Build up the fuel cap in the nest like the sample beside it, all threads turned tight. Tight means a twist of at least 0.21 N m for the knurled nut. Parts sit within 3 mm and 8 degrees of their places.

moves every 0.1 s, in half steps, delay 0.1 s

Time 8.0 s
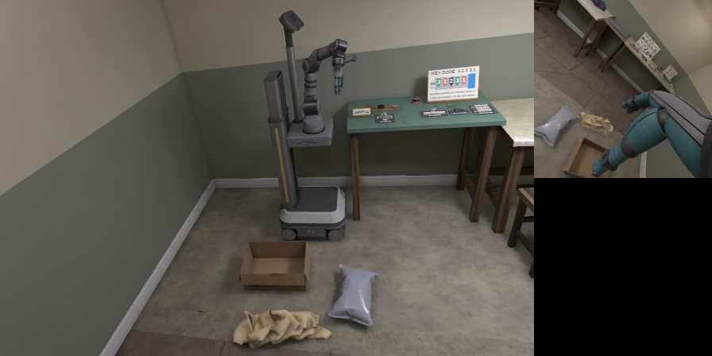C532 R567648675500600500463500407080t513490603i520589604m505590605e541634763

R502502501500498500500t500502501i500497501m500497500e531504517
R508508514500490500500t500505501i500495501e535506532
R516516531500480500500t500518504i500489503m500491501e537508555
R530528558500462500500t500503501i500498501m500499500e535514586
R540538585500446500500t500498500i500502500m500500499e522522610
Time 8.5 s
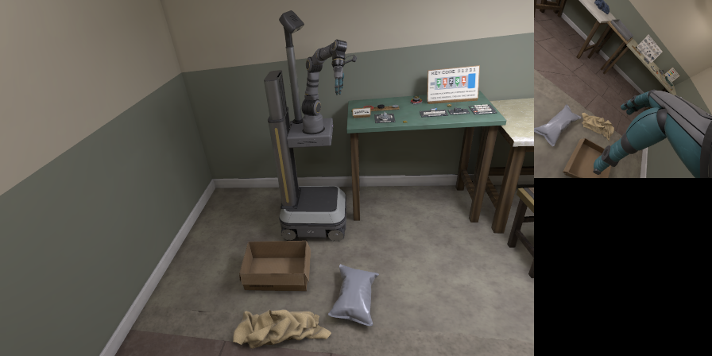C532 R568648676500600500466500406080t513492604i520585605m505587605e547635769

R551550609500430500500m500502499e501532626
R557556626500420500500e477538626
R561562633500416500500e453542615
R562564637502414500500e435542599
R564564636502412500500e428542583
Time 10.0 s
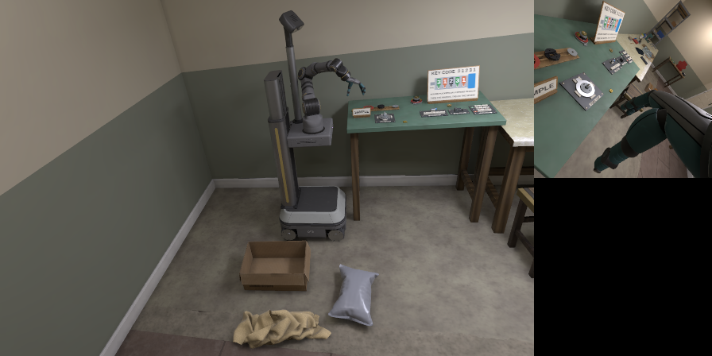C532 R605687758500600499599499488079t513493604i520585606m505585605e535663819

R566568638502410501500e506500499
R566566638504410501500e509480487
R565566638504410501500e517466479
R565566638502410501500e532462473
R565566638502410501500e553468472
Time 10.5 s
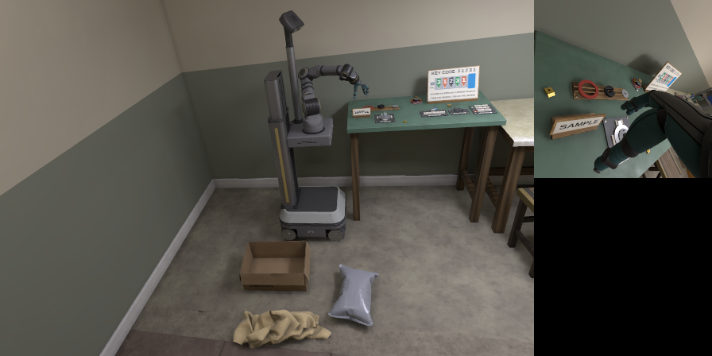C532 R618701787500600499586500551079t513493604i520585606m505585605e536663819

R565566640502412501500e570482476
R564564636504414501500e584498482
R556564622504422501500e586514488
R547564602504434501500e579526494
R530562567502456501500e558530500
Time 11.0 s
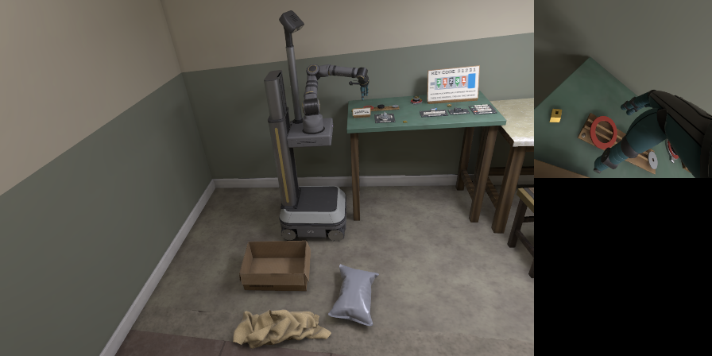C532 R630714813500600499545501589079t513493604i520585606m505585605e550660816

R516558537502476500500
R506538515
hold
R502504500
hold
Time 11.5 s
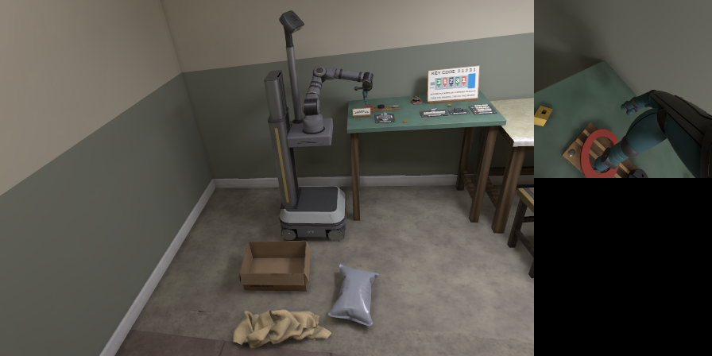C532 R635725825500600499521500598079t513493604i520585606m505585605e558665816

hold
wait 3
R498498499
hold
hold
hold
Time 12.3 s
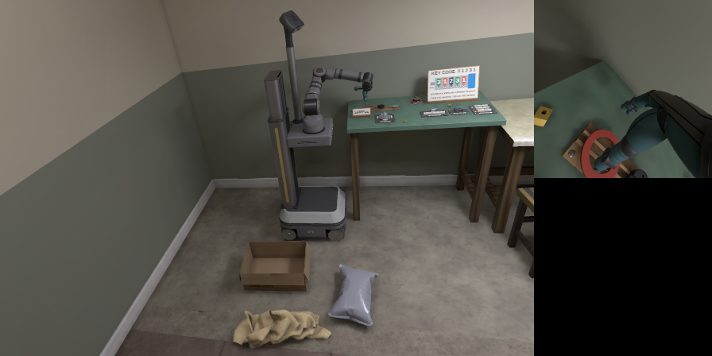C532 R635726825500600500521500598079t513493604i520585606m505585605e558665816

R510486481
R519478468
R522492463
R517516471502500501500
R510524483
hold
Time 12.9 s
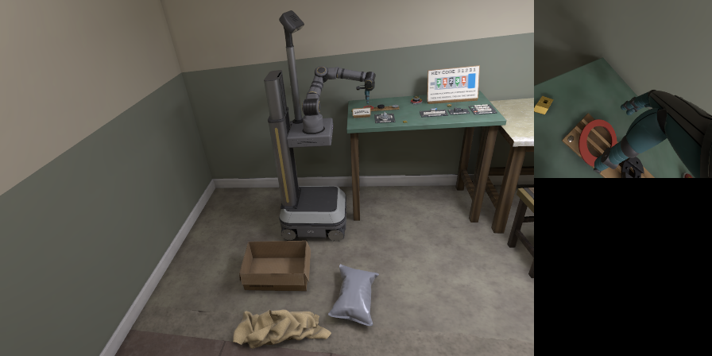C532 R638724820500600500521500598079t513493604i520585606m505585605e561665814

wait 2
R500500498
hold
R500508498
R501522498
R501534498
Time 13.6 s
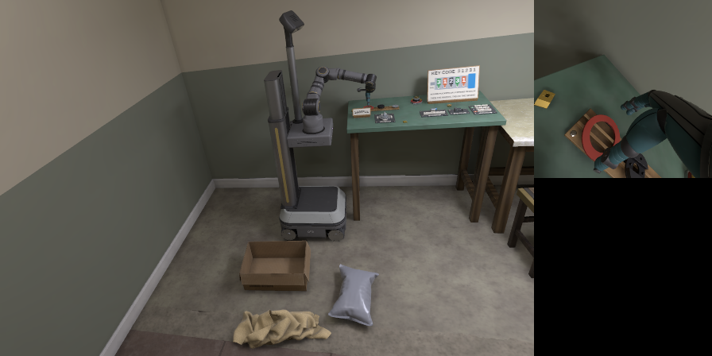C532 R639727820500600501521499598079t513493604i520585606m505585605e563666814

R500540498498502500500
R500536498
R500532498
R500524498
R500514498
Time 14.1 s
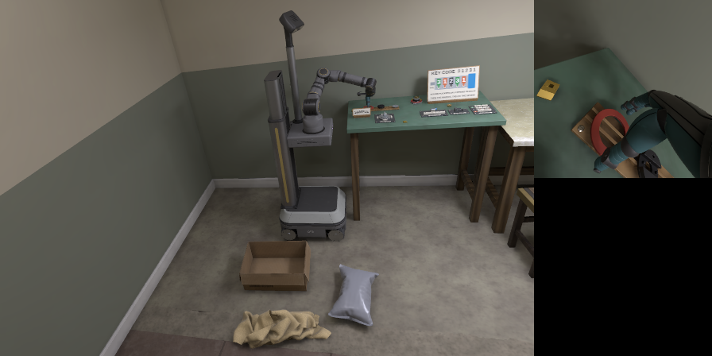C532 R639734820500600500522500598079t513493604i520585606m505585605e564668815

hold
hold
Rt500505500i500497499m500494500
hold
Rt500505500i500497499m500494500
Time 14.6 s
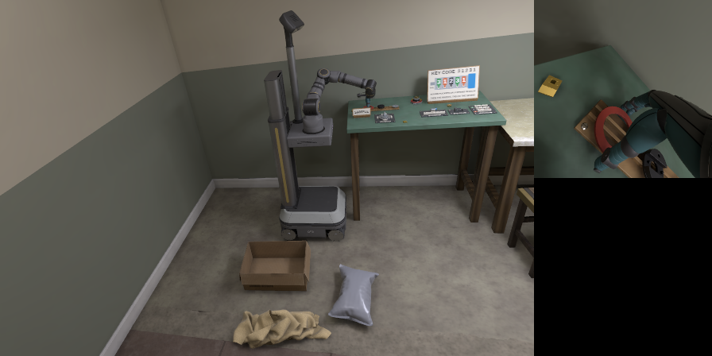C532 R639736820500600500522500598077t513494605i520584606m505584605e564669815

Rt500504500i500495500m500494501
Ri500494500m500498500
Rt500499500i500494500m500500501
Rt500503500i500499500m500499500
Rt500509501i500498501m500497500
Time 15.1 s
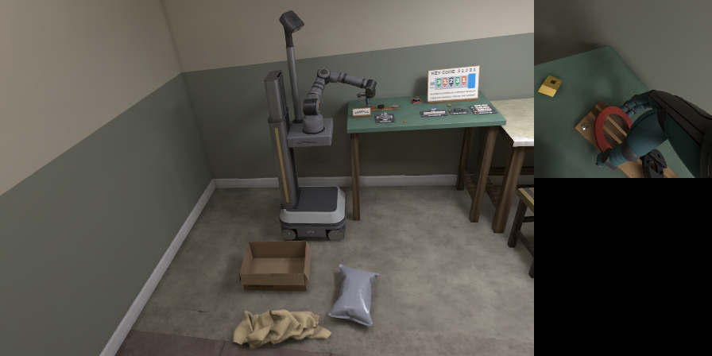C532 R639736820500600500522500598068t513498604i520578605m505579605e564669815

Rt500512501i500498501m500495500
Rt500510501i500496501
Ri500494501
hold
Ri499495500
hold
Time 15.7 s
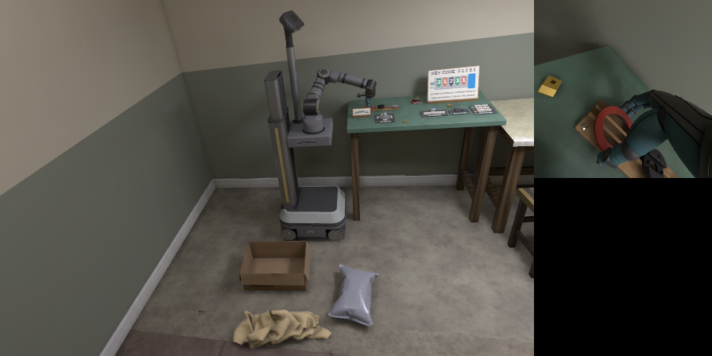C532 R639736820500600500522500598066t513500605i520578606m505578606e564669815

hold
R501476498
R501452496
R504426484502506500500e488476493
R508416467502514500500
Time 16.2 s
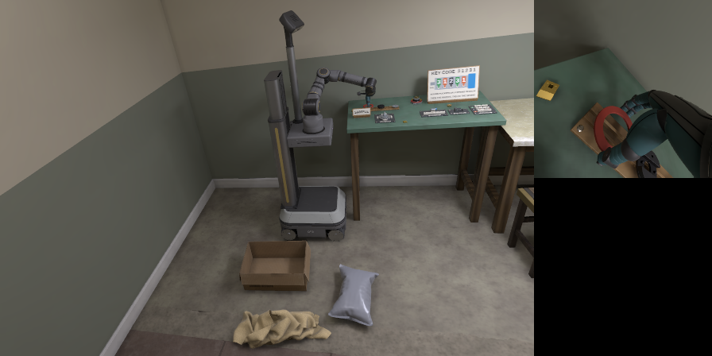C532 R639733820500600500522500598066t513500605i520578605m505578606e564668815

R523434428500534500500
R533462388500552500500
R544486359500566500500
R544496344500572500500e537504476
R546500343500572500500e543510476
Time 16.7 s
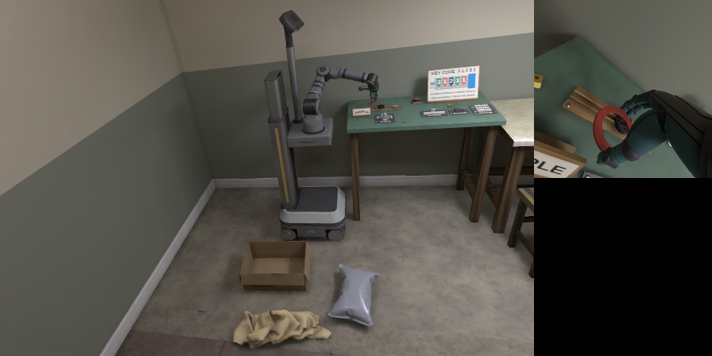C532 R644722804500600500546500589066t513500605i520578605m505578606e564663811

R544504350500570500500e545514476
R536522377500558500500
R526542409498544500500
R515556447
R506556476498512499500t502509501
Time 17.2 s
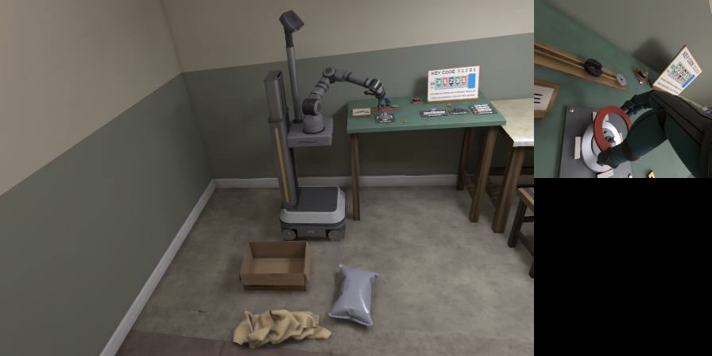C532 R653726774500600500582500557066t513500605i520578605m505578606e574666806

R501540489
hold
hold
R500500500
Rt499509500
hold
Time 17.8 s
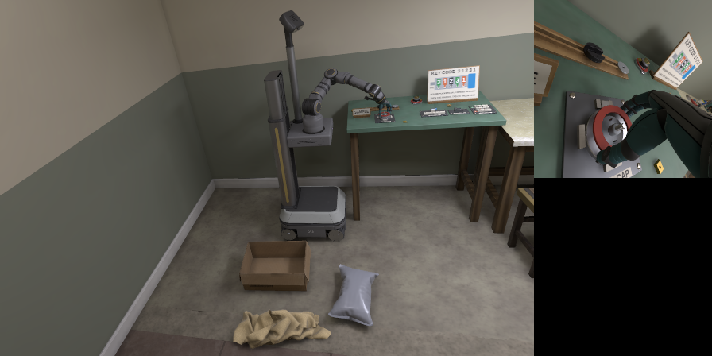C532 R653732772500600500584500554066t514500605i520579605m505578606e576668806

R502502500
R503508497
R503512497
R503514497
R501510498
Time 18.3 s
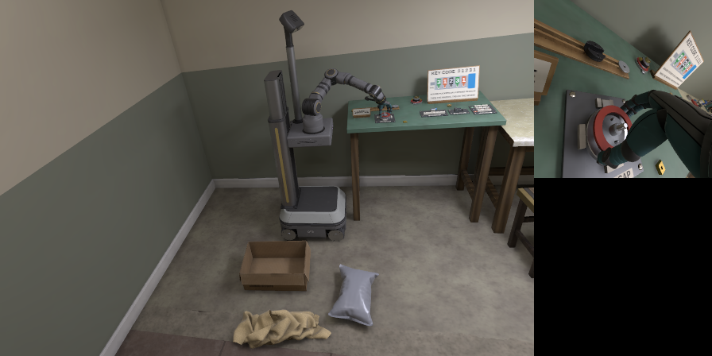C532 R654734772500600500584500554066t513500604i520579605m505578606e576669806

hold
Rt500504501i500497501m500498500
Rt501500500i500500501m500499500
Rt500499500i500501500m500501500
Rt500499500i500502500m500502500
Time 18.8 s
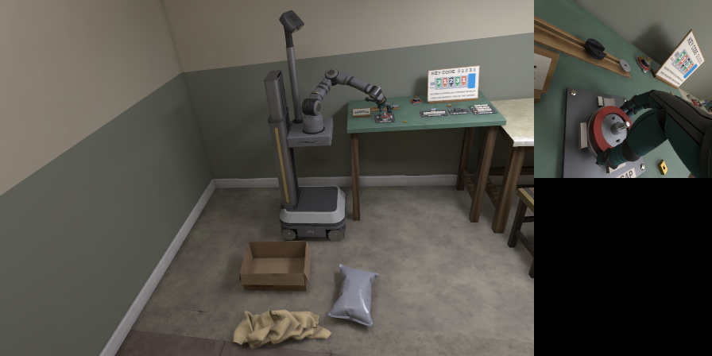C532 R654735772500600500584500554067t513499604i520579606m505578606e577669806

Rt500498500i500503499m500503500
Rt500498500i500503500m500503500
Rt500495500i500505500m500506500
hold
hold
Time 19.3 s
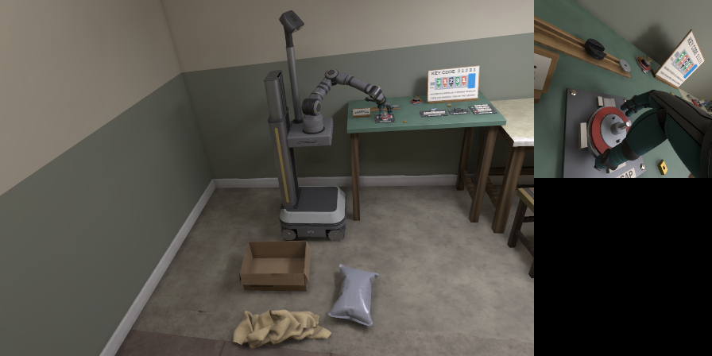C532 R654735772500600500584500554078t513494604i520585605m505584606e577669806

hold
Rt500501500
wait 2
R500480498
R500460500502498500500
R500434508502494500500
R504424522500486500500t500504500i500498500m500498499e487480497
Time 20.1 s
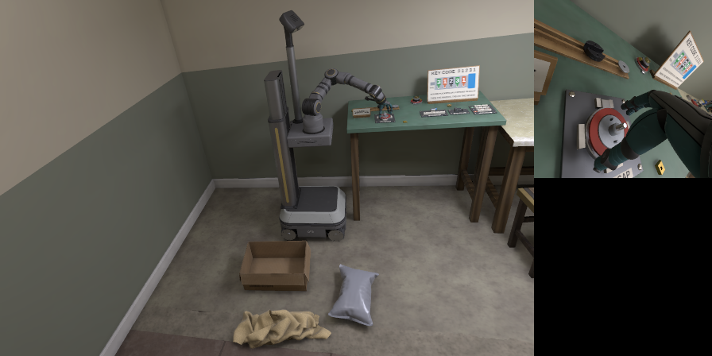C532 R654733772500600500584500554079t513493604i520586605m505585606e576668806

R508436554500468500500t500506500i500493500m500493499e491486498
R512458586500448502500t500506500i500489500m500489500e500498498
R514476612500432502500t499506500m500495500
R517486622500426500500t499506500i500497499m500495500
R516490628502424500500i500501500m500498500
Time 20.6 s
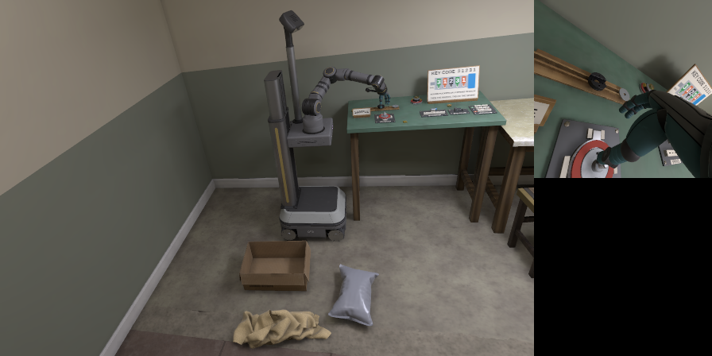C532 R655721782500600500571500570065t513499604i520577606m505577605e575666805

R516494626502424500500t500508500i500498500m500495500
R514504612502432500500t500501500i500499500m500499500
R511516592502442500500
R507530560502462500500
R504536530
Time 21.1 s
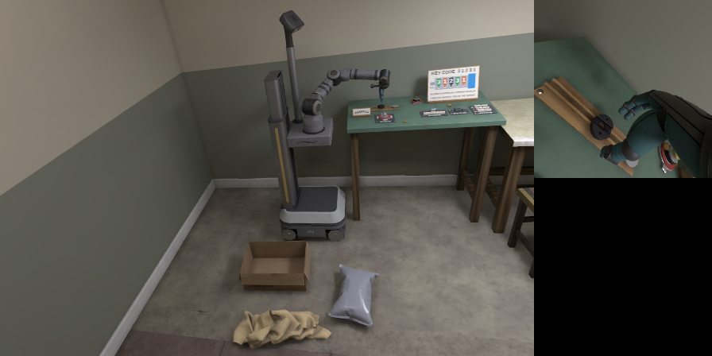C532 R658720808500600499525501597054t512506604i520574605m505573605e580670803

R502528510
hold
R500504498
R500500498500500500500
hold
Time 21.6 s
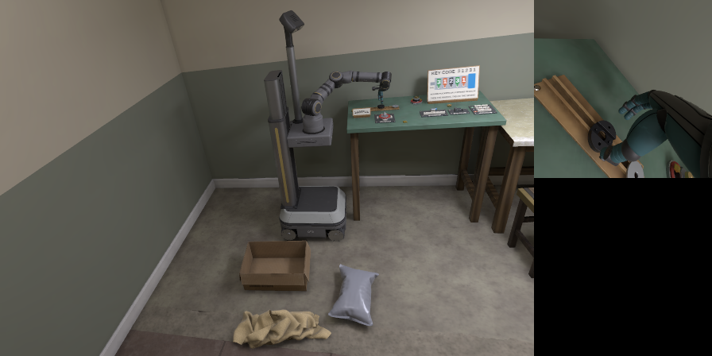C532 R659726814500600500512500599056t512505604i520574605m505574605e582673803

hold
hold
R500514498
R500528498
R500536498
R501536496
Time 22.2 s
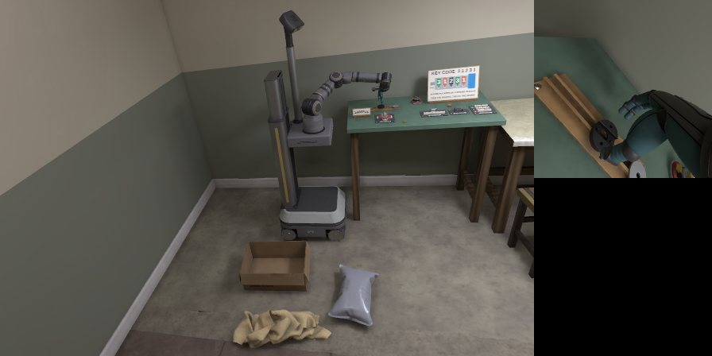C532 R659728815500600500512500599057t512505604i520574605m505574605e583674803

R501532496
R501528498
R500518498
hold
hold
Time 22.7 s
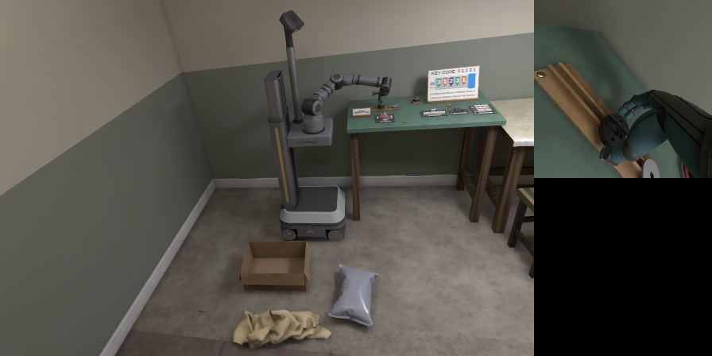C532 R659735814500600500512500599057t512505604i520574605m505574605e583677803

Rt500503500i500497500m500497500
Rt500505500i500495500m500495500
Rt500505500i500495500
Rt500505500i500495500m500495500
Rt500505500i500495500m500495500
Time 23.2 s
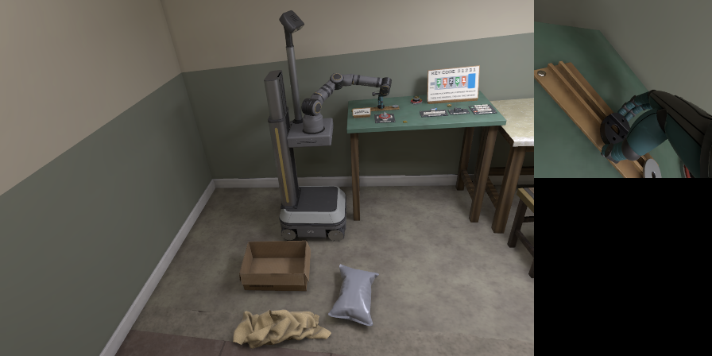C532 R659735814500600500512500599048t512509604i520569605m505570605e583677804

Ri500495500m500495500
Rt500501500i500499500m501500500
Rt501506500i500498500m500499500
Rt501511499i500496500m500497499
Rt501513499i499495500m500495499
Rm500494499
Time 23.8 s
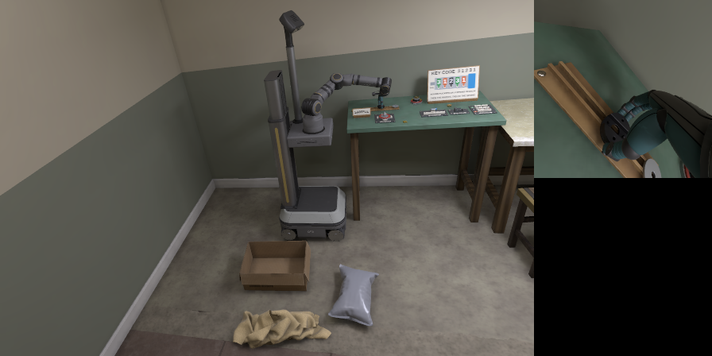C532 R659735814500600500512500599043t513511605i520567605m505567605e583677804

Rt501513498i499492499m500493499
hold
hold
R500476498
R499450496
R498422486
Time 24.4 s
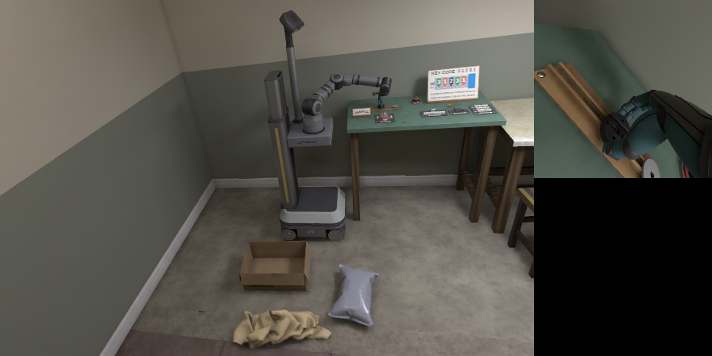C532 R659734814500600500512500599042t513512604i520567605m505567605e583677803

R495414466500502500500
R488432421500506500500
R481458379500508500500e504476476
R477484347500508500500
R475496339500508502500
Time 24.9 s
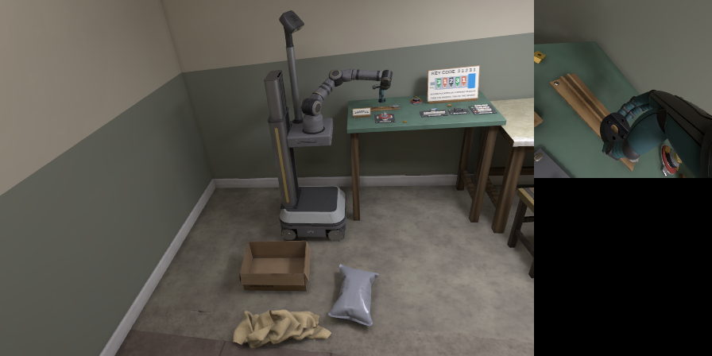C532 R657720800500600500516500599042t513512604i520567605m505567605e582670800

R478510349500508502500
R479524371500508502500
R486540413500506500500
R492548453
R497538482
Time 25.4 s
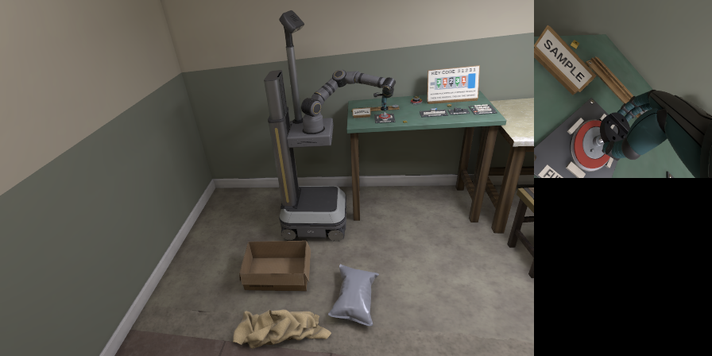C532 R654724774500600501521499598042t513512604i520567605m505567605e587669792

hold
R500506498
hold
hold
R500504498
R500510498
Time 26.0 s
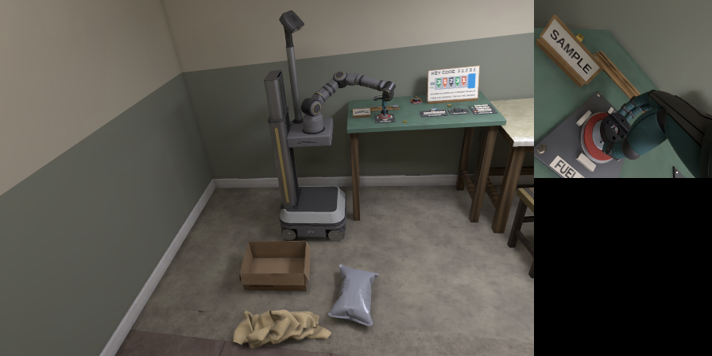C532 R653728772500600500521500598042t513512604i520567605m505567605e588671791

R500514498
R500512498
R500510498
R500508498
R500506500
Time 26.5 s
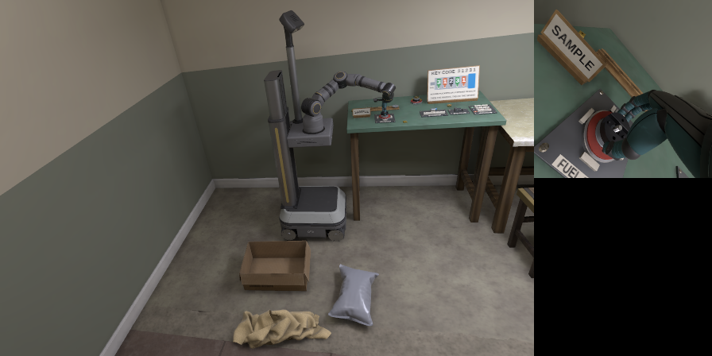C532 R653730772500600500521500598042t513512604i520567605m505567605e589672791

hold
hold
R500500498
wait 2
R500502498
R500508498
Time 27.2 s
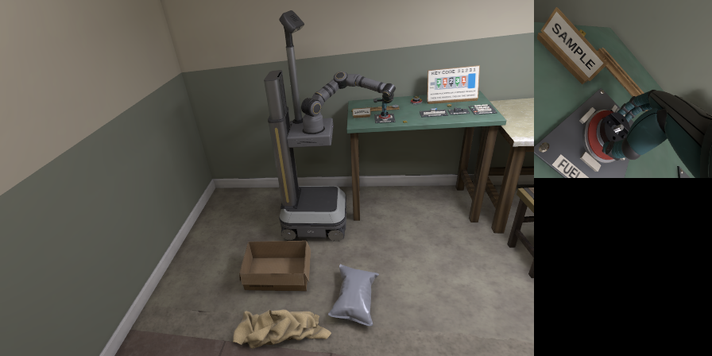C532 R653731772500600500521500598042t513512604i520567605m505567605e589672792

R500512498
R500512498
hold
Rt500510499i500495499m500495499
Rt500503500i500498500m500498500
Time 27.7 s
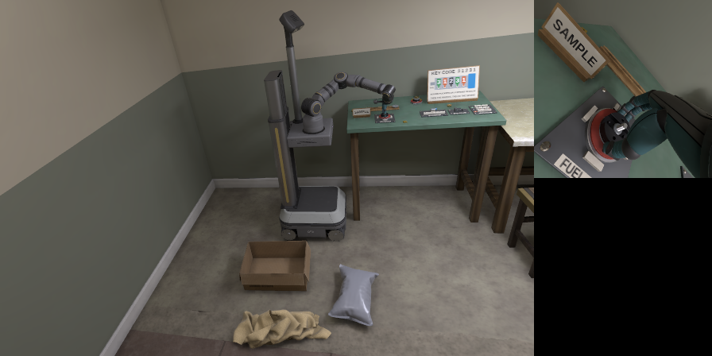C532 R653733772500600500521500598042t513512604i520567605m505567605e589673792

Rt500499500i500501500m500501500
Rt500499500i500501500m500501500
Rt500498500i500502500m500502500
Rt500498500i500502500m500502500
Rt500495500i500505500m500505500
hold
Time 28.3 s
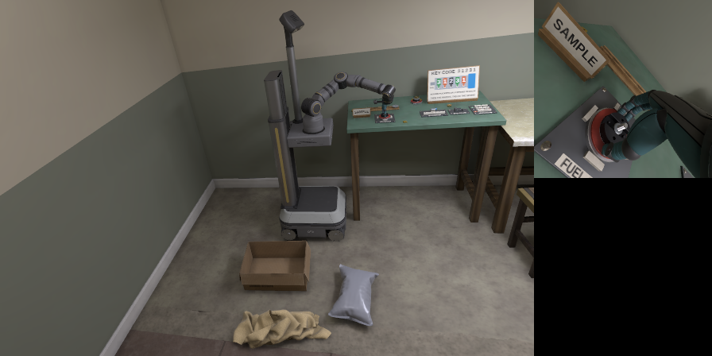C532 R653733772500600500521500598047t513509605i521569605m505569606e589673792

Rt500497500
Ri499501500
R500496498
R500478498
R500460498
R500450500
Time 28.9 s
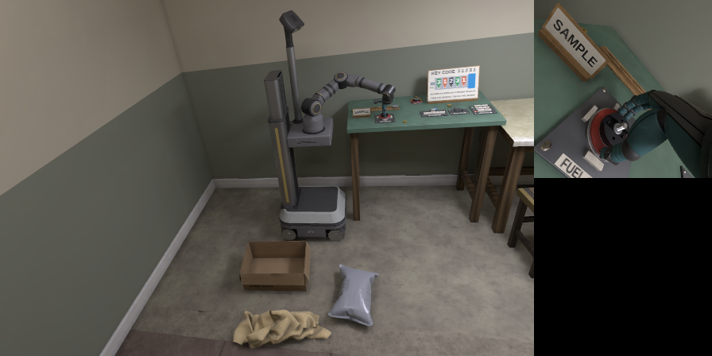C532 R653732772500600500521500598055t512505605i520573605m505573606e589672792

R500454500
R500468500
R500484498
hold
hold
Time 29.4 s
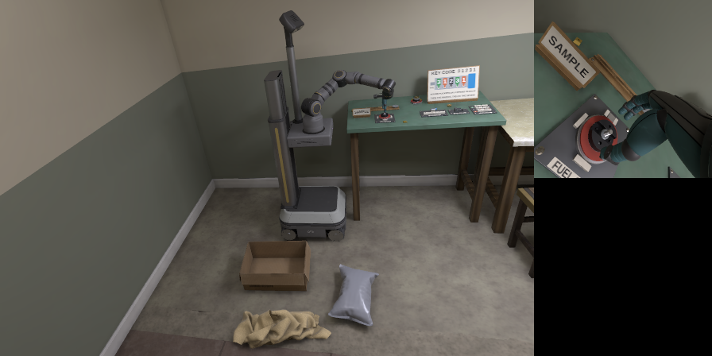C532 R653724772500600500521500598055t512505605i520574605m505573606e588669791

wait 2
Rt500498500i499502500m500495499
Rt500494500i497507500m499481491
Rt500488500i495512500m499469476
Rt500486499i494513499m500470466
Ri496508498m501482467
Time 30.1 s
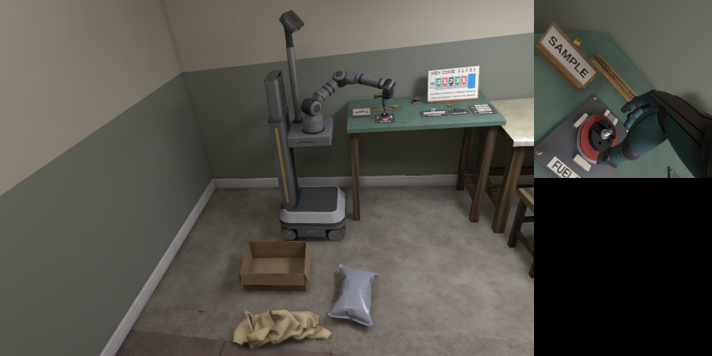C532 R653724772500600500521500598056t512497605i516584606m504548590e588669791

hold
Rm500499492
Rm500500497
R500498498
R497486503500502500500
R493470506500506500500
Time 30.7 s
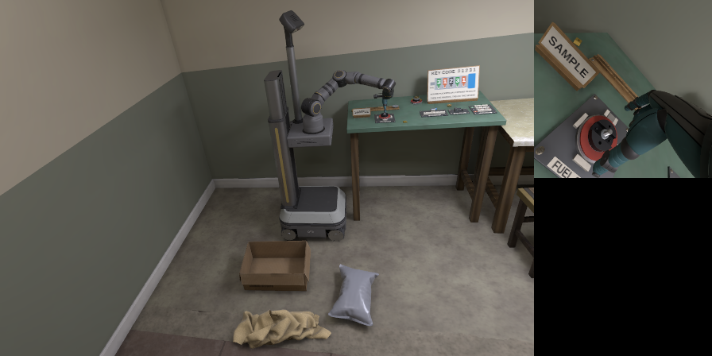C532 R653724772500600500521500598060t512490603i513589604m505537563e588669791

R492468508e482474503
R495478503e480460487
Re479450468
Re479446458
R500498498e479448452
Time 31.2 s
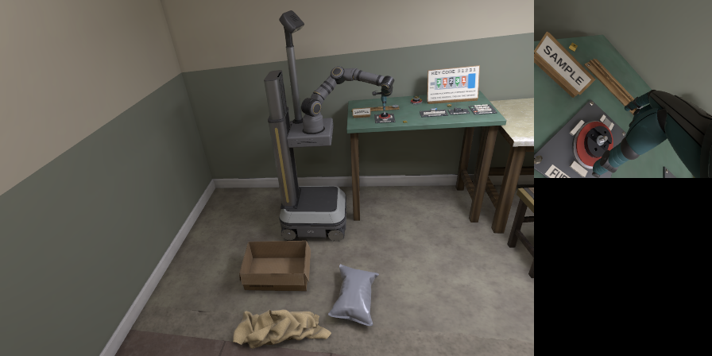C532 R652720773500600500524500597060t512490603i513589604m505537563e584663789

R498498500500502500500t500504501i499496501e479452452
R482496519500514500500t501509499i500489497e457446476
R460494545500532500500t501513495i500484490e423434505
R431494578500552500500t500514489i500486487
R411496597500566500500t500512488i500490490
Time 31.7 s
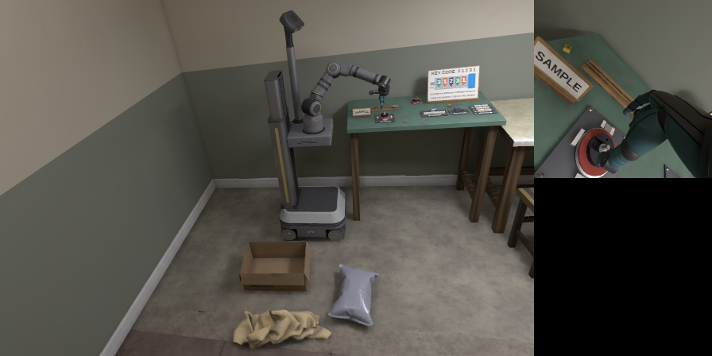C532 R649719778500600500534500594041t513501601i513573599m505537563e577652783

R408498598500568500500t500511491i501490495e340416471
R415502586500562502500t500511496i501490499e361430418
R424506575499556502500t501509498i501495500e394450377
R434504571500550502500t500504499i500496500
R443500568501544498500
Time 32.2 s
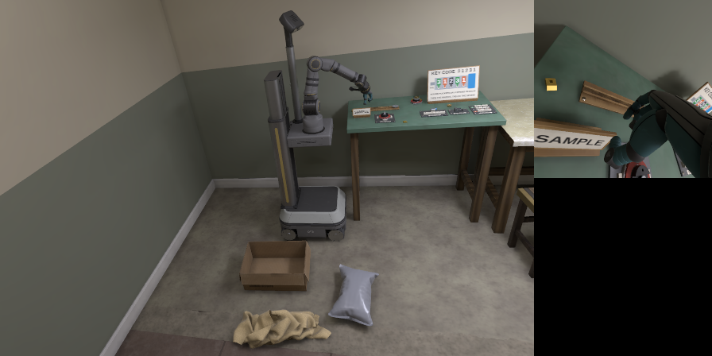C532 R632720795499600499570501572020t513516591i514561592m505537563e547635774

R451494564503540497500
R454492561501540498500t500501500
R451496558500540498500
R450504556500540500500t500499500i500499500
R450508556502540500500t501501500i501497499m500500499
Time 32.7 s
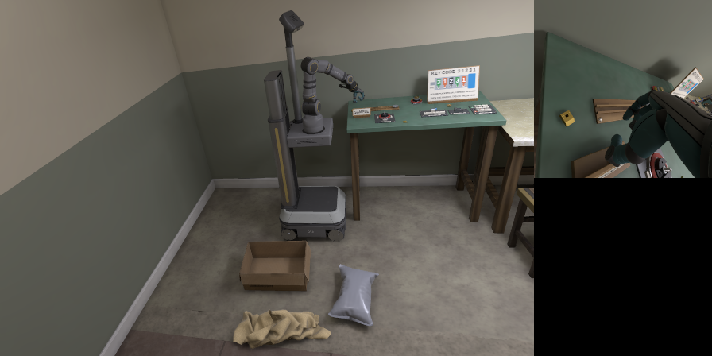C532 R619720810499600499590501544016t513519590i514559592m505537563e539634760

R461522547501534498500i500501500m501500500
R474546534501526498500i500501500m501500500
R484564519m500500501
R494566508m499500500
R498550500
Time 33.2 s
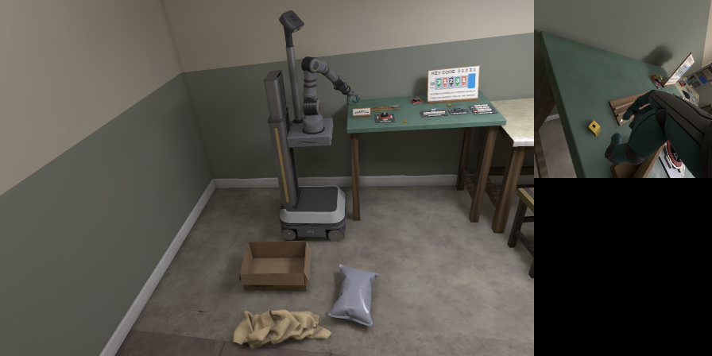C532 R612728818500600500596500526015t514520590i514559591m506537563e540634765

R500528498500502500500
hold
hold
hold
hold
R505514503
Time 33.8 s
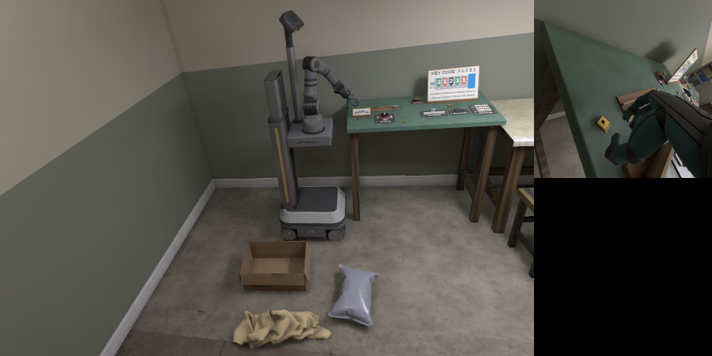C532 R611733818500600500597500525015t514520590i514559591m505537562e542634770

R508530508500502502500
R511540510500504502500
R508538506e505512561
R505534503
R502528501501500498500
